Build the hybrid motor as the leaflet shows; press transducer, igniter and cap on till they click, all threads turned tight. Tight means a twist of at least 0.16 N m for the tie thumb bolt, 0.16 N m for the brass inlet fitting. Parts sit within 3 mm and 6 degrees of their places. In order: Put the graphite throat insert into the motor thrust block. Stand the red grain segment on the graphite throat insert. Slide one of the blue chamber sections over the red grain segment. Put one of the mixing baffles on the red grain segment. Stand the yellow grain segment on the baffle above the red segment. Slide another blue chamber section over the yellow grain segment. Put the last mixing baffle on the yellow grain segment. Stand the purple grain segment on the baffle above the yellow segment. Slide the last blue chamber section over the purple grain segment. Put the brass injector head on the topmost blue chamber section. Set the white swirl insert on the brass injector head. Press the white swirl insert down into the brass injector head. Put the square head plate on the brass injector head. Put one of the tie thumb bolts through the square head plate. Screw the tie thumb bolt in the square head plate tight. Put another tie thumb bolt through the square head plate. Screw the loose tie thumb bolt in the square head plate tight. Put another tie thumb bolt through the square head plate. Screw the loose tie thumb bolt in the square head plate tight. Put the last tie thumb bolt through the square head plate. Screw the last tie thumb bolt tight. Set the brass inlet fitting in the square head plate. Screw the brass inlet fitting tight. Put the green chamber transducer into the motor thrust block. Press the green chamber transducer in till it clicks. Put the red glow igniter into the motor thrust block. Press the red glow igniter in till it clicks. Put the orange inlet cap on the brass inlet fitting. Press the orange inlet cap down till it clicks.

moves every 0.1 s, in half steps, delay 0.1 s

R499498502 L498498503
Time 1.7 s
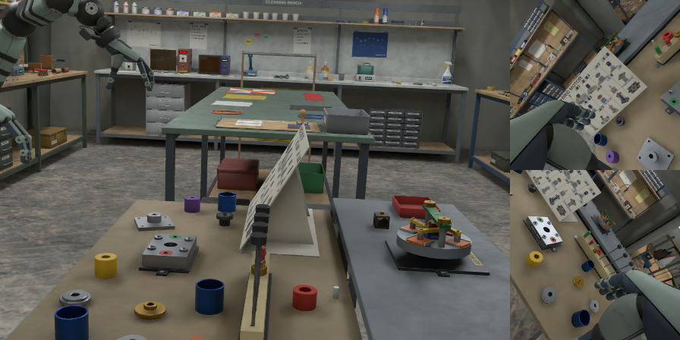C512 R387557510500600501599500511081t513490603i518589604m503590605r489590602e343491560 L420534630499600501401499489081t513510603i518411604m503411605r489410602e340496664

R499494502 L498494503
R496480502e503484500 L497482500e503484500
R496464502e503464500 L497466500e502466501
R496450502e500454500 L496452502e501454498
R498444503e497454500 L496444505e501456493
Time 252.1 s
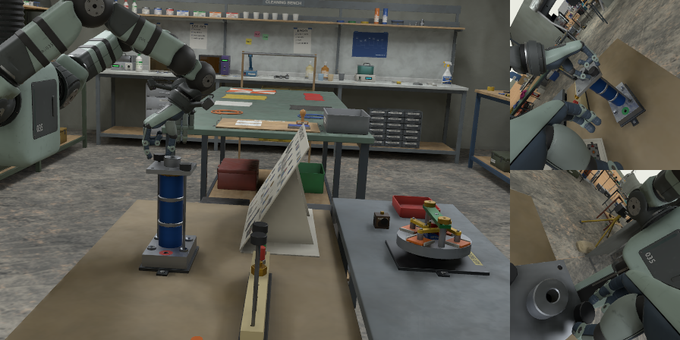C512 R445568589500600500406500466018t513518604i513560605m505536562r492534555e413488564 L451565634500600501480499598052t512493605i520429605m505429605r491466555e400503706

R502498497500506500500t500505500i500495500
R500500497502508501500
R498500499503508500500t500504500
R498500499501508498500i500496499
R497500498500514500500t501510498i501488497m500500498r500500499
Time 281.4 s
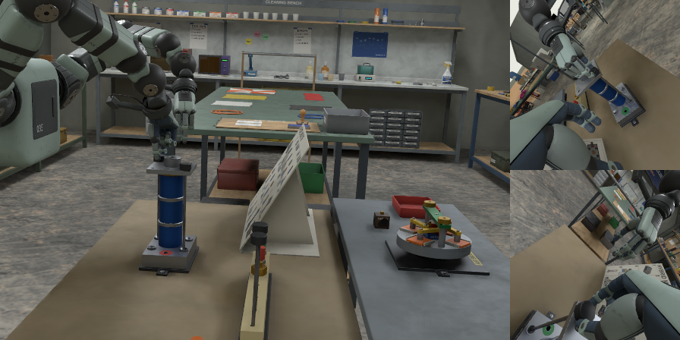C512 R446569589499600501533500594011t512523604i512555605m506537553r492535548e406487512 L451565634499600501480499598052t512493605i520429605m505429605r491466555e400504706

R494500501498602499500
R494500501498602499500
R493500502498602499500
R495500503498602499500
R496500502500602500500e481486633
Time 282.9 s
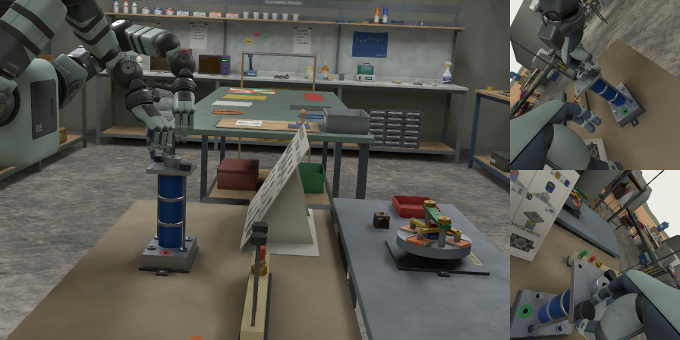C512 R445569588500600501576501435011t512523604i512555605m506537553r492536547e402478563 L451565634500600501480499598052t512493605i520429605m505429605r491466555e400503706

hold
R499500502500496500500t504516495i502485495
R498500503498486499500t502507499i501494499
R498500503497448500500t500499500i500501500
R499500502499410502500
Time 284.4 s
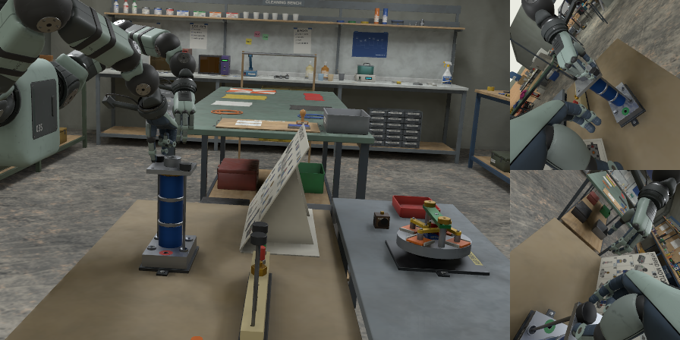C512 R446569589499600500527500596019t512517605i513561606m506537557r492535550e409491509 L451565634500600501480499598052t512493605i520429605m505429605r491466555e400503706

R497498500501388498500m499500504r500499504
R497500500500388500500m500500504r500499504
R497500500500388500500m500500502
R494498501500388500500
R494498501500390500500
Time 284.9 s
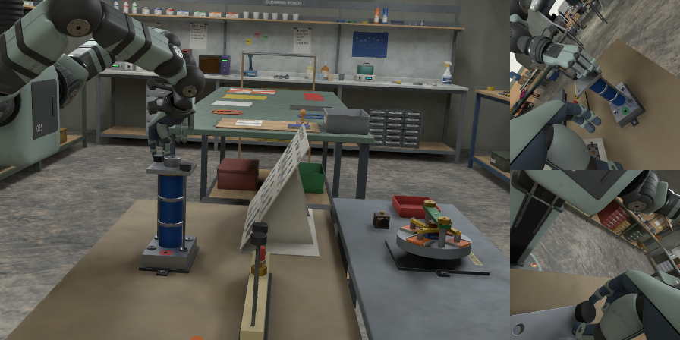C512 R446569589500600501432499573018t512518605i513561606m505537562r492534555e417493523 L451565634500600501480499598052t512493605i520429605m505429605r491466555e400503706

R496498499500392500500
R495498496500426500500
R495498496500468500500
hold
hold
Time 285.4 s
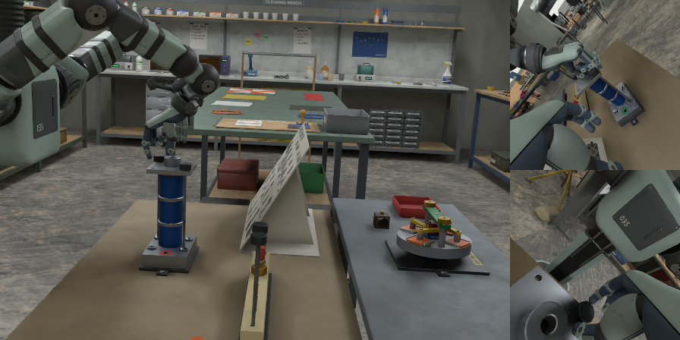C512 R446569589500600501402499517018t512518605i513561606m505537562r492534555e418490547 L451565635500600501480499598052t512493605i520429605m505429605r491466555e400503706

hold
hold
R499500502500504500500t500503500i499496500
R500500500500508500500t500505500i499494500
R500500497500508500500t500505500i500493500
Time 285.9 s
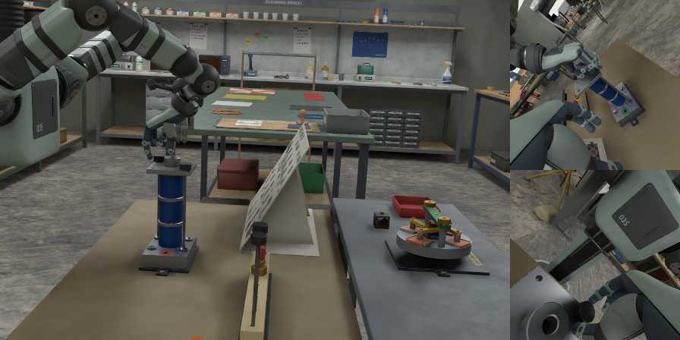C512 R446569589500600501402499519016t512519605i513560606m505537562r492534555e418490547 L451565635500600501480499598052t512493605i520429605m505429605r491466555e400503706

R498500496500508500500t500505500i500493500
R497500498500508500500t501506499i501492498
R497500498500514500500t502518494i503479492m500500498r500500498
R497500498501546498500t504530487i506469485m500500497
R498500496501582498500t505534484i507467483r500500497e503516403
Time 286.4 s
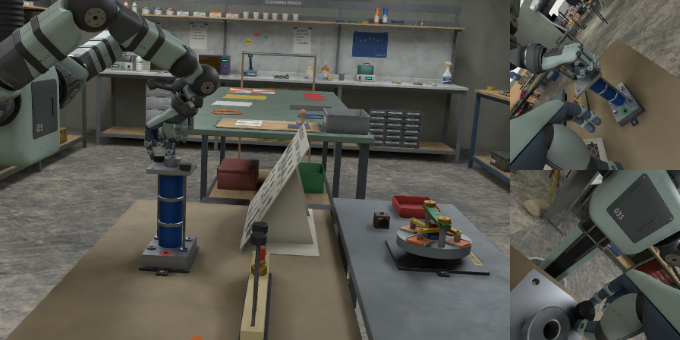C512 R446569589500600500405499531011t512522605i513554605m505537561r492534555e419490544 L451565635500600501480499598052t512493605i520429605m505429605r491466555e400503706

R498498496500600500500m500500497
R498498496500604500500t505534484r500500498
R497498498500604500500i507467483m500500497r500500498e479518401
R497498498500604500500r500500498
R497498498500604500500
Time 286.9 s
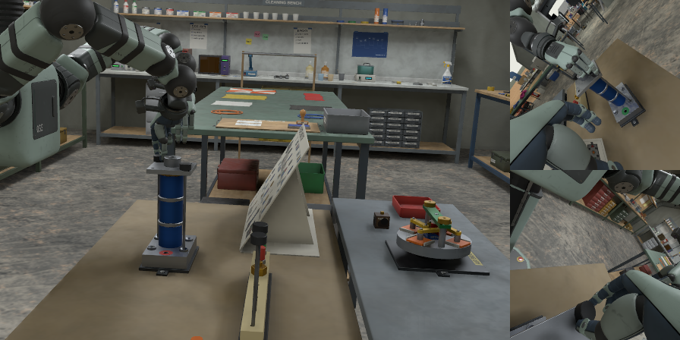C512 R446569589500600500467500594010t511523604i513554605m505537557r492534551e416494517 L451565634500600501480499598052t512493605i520429605m505429605r491466555e400504706

R496498499500598500500t507533484m500500498r500500498
R496498499501562498500
hold
Rm500501498r500501498
hold
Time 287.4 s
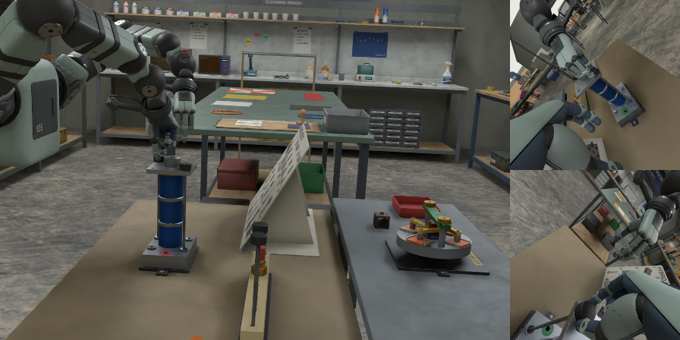C512 R446569589500600501522499597010t511524604i513554605m505537555r492534549e410493508 L451565634500600501480499598052t512493605i520429605m505429605r491466555e400503706

R496498499500502500500
R496498499500512500500
R496498499500522500500r500501499
R496498499500526500500
R496498499500528500500
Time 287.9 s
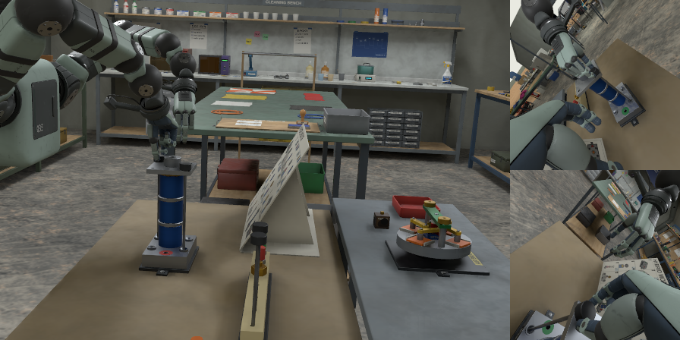C512 R446569589500600501530499595010t511524604i513555605m505538553r492535547e409493508 L451565634500600501480499598052t512493605i520429605m505429605r491466555e400503706

R494498501500528500500
R496498499498528499500
R496498499500528500500
R497498500500528500500t510533484i507467483r500501500
R497498500500528500500e502492514
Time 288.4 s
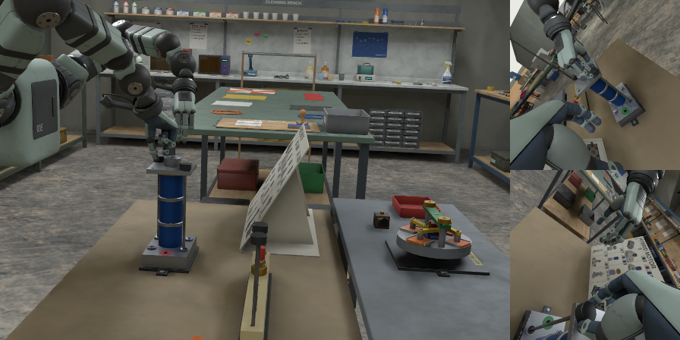C512 R446569589500600501555499584010t508524604i513554605m505538553r492536547e407490509 L451565634500600501480499598052t512493605i520429605m505429605r491466555e400503706

R496498499500528500500
R497498498500528500500
R497498498498526499500
R496498499498520499500
R497498498500514500500t513533484
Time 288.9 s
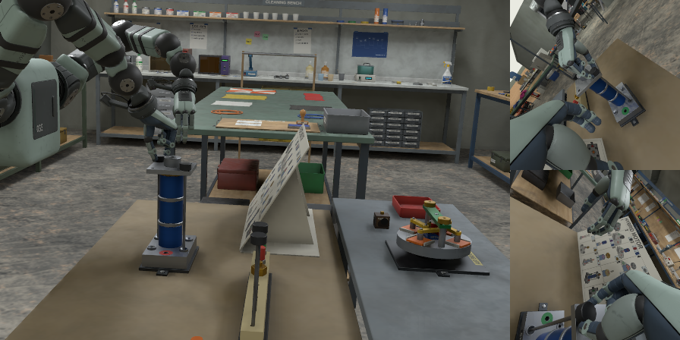C512 R446569589500600501573499568010t507524604i513554605m505538553r492537547e407486514 L451565634500600501480499598052t512493605i520429605m505429605r491466555e400503706

R497498498500512500500
R497498498500512500500t515533483i506468483
R497498498500510500500
R494498501500510500500
R493498502499516502500t514533484
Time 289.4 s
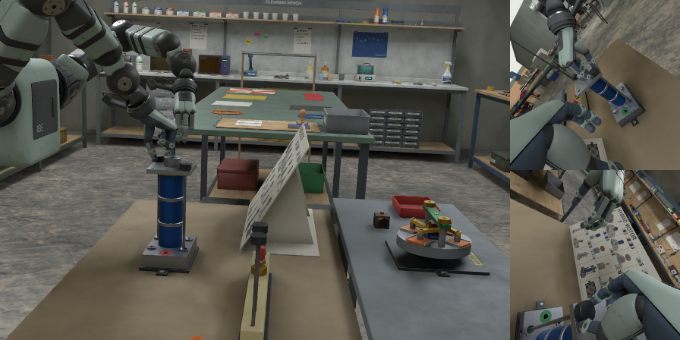C512 R446569588500600501579499561009t509525604i513554605m505538553r492537547e406485516 L451565634499600501480499598052t512493605i520429605m505429605r491466555e400503706

R495498503499522502500
R495498503500520500500
R493498502500514500500
R493498502500510500500t516533483i506469484
R497498500500498500500
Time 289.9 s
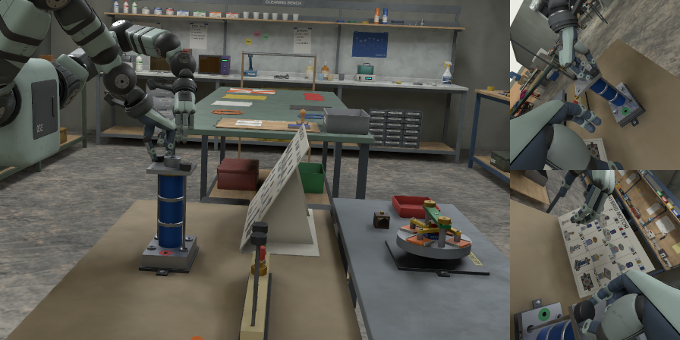C512 R446569588500600501588500548008t507525603i514554605m505538553r492537547e406482522 L451565634500600501480499598052t512493605i520429605m505429605r491466555e400503706

hold
hold
hold
hold
R496498502500504500500t516533483i507470485
R496498502500506500500
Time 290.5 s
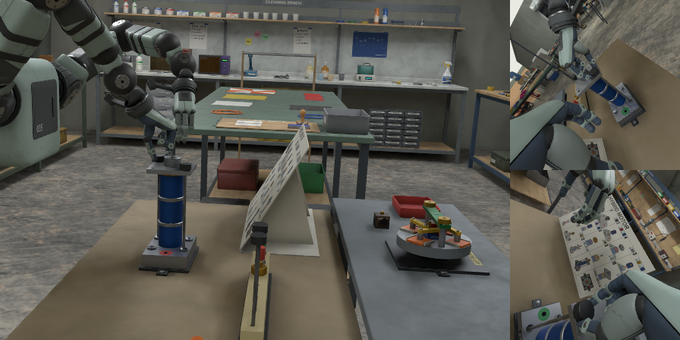C512 R446569588500600500587500550009t509525604i513553605m505538553r492537547e406482521 L451565634500600501480499598052t512493605i520429605m505429605r491466555e400503706

R495498503500508500500
R492498507500506500500
R491498511502504501500
R493498512
hold
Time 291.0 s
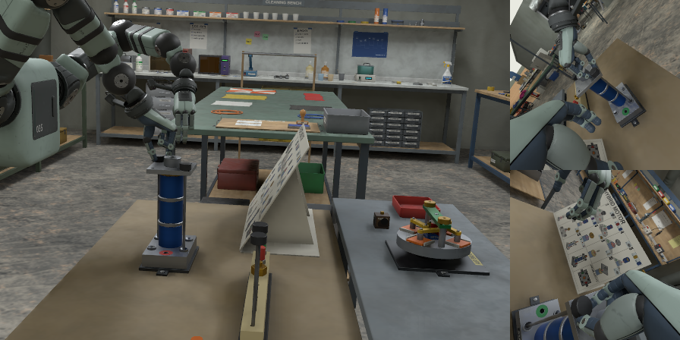C512 R447569586500600500589500545006t514526604i513552605m505538553r492537547e405481523 L451565634499600501480499598052t512493605i520429605m505429605r491466555e400503706

hold
Rt506517494i502485494
R493496512t500499500i500499500
R493494512i500501500
hold
Rt502501500i500500499
Rt502501499
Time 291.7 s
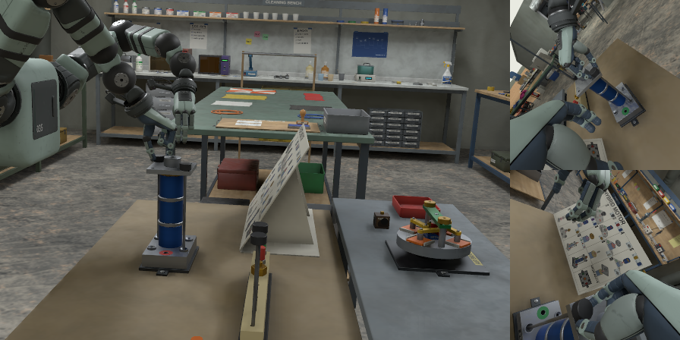C512 R446569588500600500589500545012t511523604i512555605m505538553r492537547e405481523 L451565634500600501480499598052t512493605i520429605m505429605r491466555e400503706

Rt503497499i500502499
Rt503495500i500505500m500499504r500499504
Rt503495500i501506500m500498506
Rt501497501i501504501m500499506r500499504
Rt499500501i500501501m500500505r500499504
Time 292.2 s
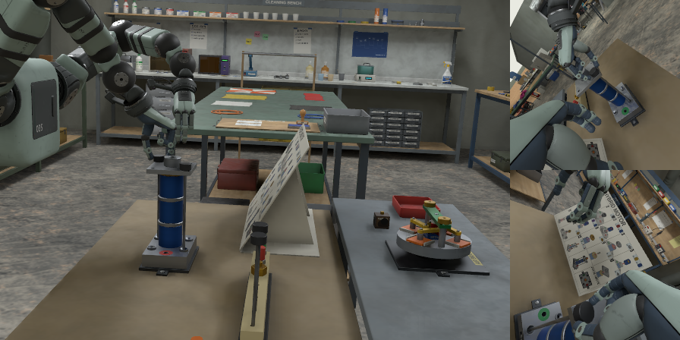C512 R446569588500600501589500545018t514518604i513560605m505537556r492536549e405481523 L451565634500600501480499598052t512493605i520429605m505429605r491466555e400503706

Rm500500504r500499504
Rm500500503r500499504
hold
hold
hold
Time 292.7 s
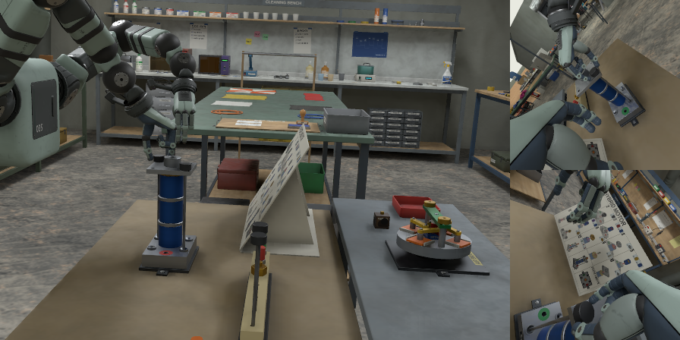C512 R446569588500600501589500545019t513518605i513561606m505536562r492534555e405481523 L451565634500600501480499598052t512493605i520429605m505429605r491466555e400503706

hold
R500498497
hold
R498500496
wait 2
R494498501501502498500t500502500i500496500
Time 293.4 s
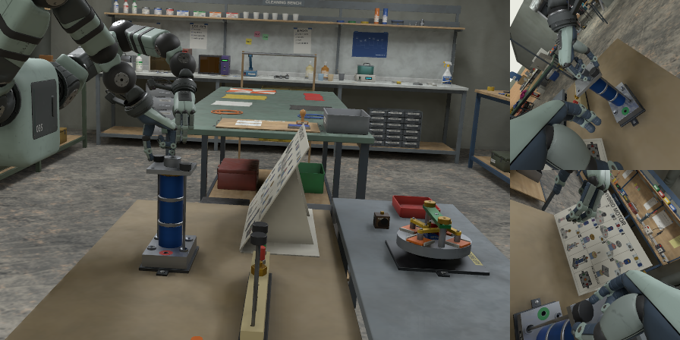C512 R446569588500600501589500545019t513518605i513561606m505536562r492534555e405481523 L451565634500600501480499598052t512493605i520429605m505429605r491466555e400503706

R493500502501506498500t500506500i500493500
R494500501498508499500i500493500
R497500500498508499500t499506500i500492500
R498498499500508500500t500501500i501495499
R497498498500506500500t501514496i502484495m500500499r500500499
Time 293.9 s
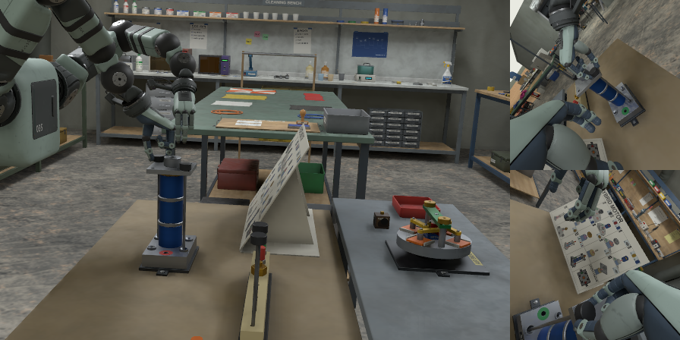C512 R446569588501600500591499541012t513522605i512556606m505536562r492534555e405480526 L451565634500600501480499598052t512493605i520429605m505429605r491466555e400503706

R497500498500506500500t503527489i505473487m500500497r500500497
R497500498500506500500t505535483i507466481
Ri507467482m500500497
R497498498500502500500t505534484i507466482m500500497r500500498
Rr500500498
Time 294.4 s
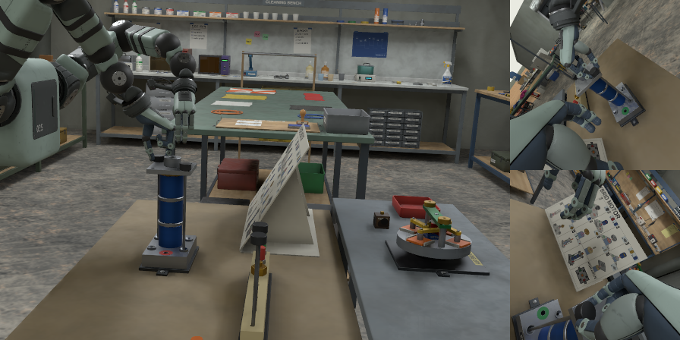C512 R446569589500600500593500536010t512523604i513554605m505536559r492534552e405479528 L451565634500600501480499598052t512493605i520429605m505429605r491466555e400503706

Rm500500497r500500498
R497498498500502500500
R497498498500512500500m500500497r500500498
R497498498501520498500
R497498498501526498500
R498498496500526500500t508534484m500501498r500501498
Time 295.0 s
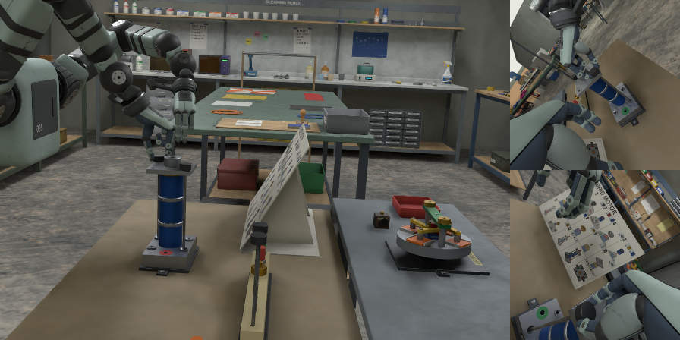C512 R446569589500600500595500531010t511523604i513554606m506537555r492534550e404478531 L451565634500600501480499598052t512493605i520429605m505429605r491466555e400503706

R498498496500526500500
R497498495500528500500
R497498495500528500500
R497498495500526500500t512534484r500501499
R497498495500520500500
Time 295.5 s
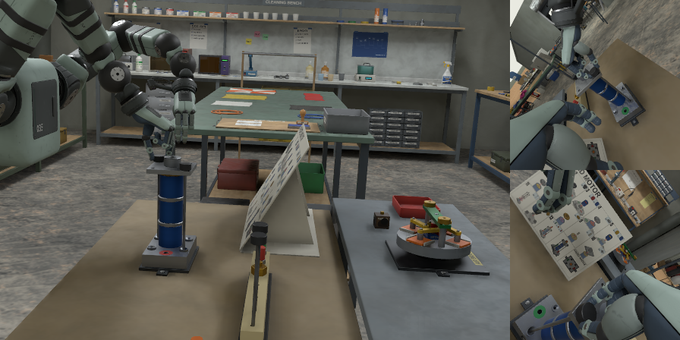C512 R446569589500600501600500508009t507524604i514554606m506537553r492535547e403476540 L451565634500600501480499598052t512493605i520429605m505429605r491466555e400503706

R498498493500514500500t515534483
R498498496500498500500
R497498498t517534483
hold
hold
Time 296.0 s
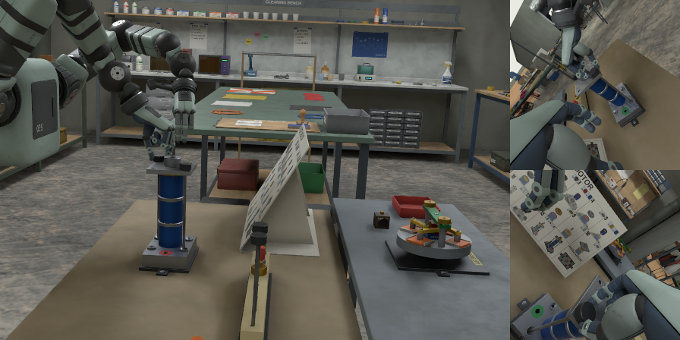C512 R446569588501600501600499499009t508524604i514554606m506538553r492536546e402475543 L451565634500600501480499598052t512493605i520429605m505429605r491466555e400503706

hold
R496498502500506500500
R496498502501512498500t514535483i506468483
R496498502501514498500
R496498502500514500500
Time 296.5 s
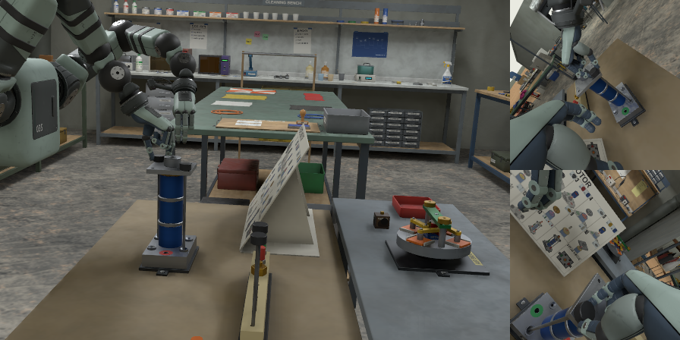C512 R446569588501600501600499495009t509524604i513554606m506537553r492536546e402475544 L451565634499600501480499598052t512493605i520429605m505429605r491466555e400503706

hold
Rt516534482
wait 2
Rt510519494i502482494
R498496503t499500500i500499500
Rt500499500i500501500
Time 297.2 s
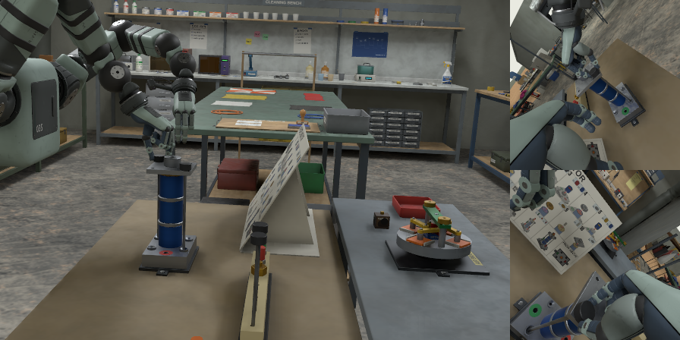C512 R446569588501600500599499490009t508524604i513554606m506537553r492536546e401475546 L451565634500600501480499598052t512493605i520429605m505429605r491466555e400503706

R498496503
R497496500t502500500
Rt502499500i500500499
Rt502496500i500503500
Rt504494500i500506499m500499504r500499504
Rt505495500m500500505r500498506
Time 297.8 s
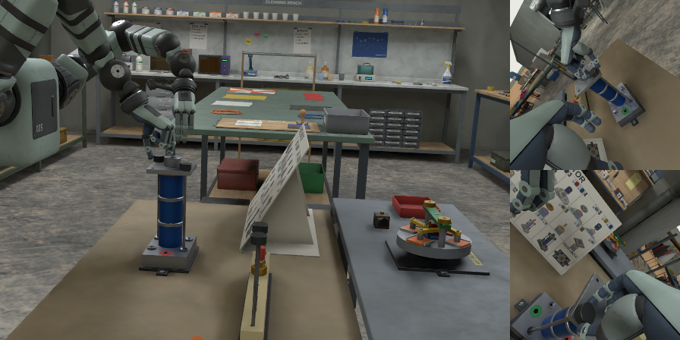C512 R446568589501600501599499489014t507521604i513557606m506537553r492536546e401475547 L451565634500600501480499598052t512493605i520429605m505429605r491466555e400503706

R497494498t504499500i500501499m500500505r500498507
R497474498t502498500i500502500m500500505
R499450494t501496500i500505500m500500505r500500503
R506430482r500500502
R516424464i499504500m500500502
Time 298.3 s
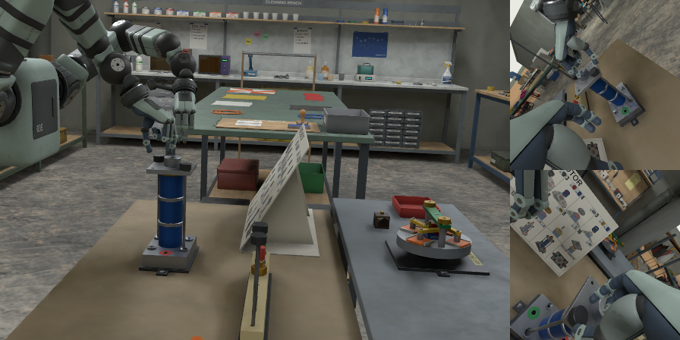C512 R446563589501600501599499489022t512515604i513563605m506537560r492534554e398473544 L451565634500600501480499598052t512493605i520429605m505429605r491466555e400503706

R531442435502498501500
R544468412
R551486403
R553494401e508526422
R549498403498498499500
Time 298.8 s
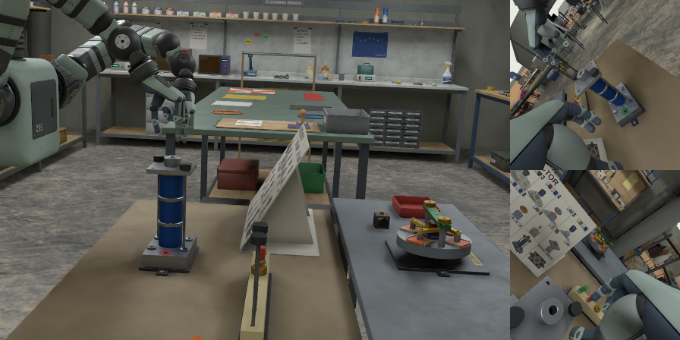C512 R455551571500600502600500490027t513512604i512567605m506537562r492534555e393473525 L451565634500600501480499598052t512493605i520429605m505429605r491466555e400503706

R549500403
R549504403
R551506403
R551508403500498500500
R550508405
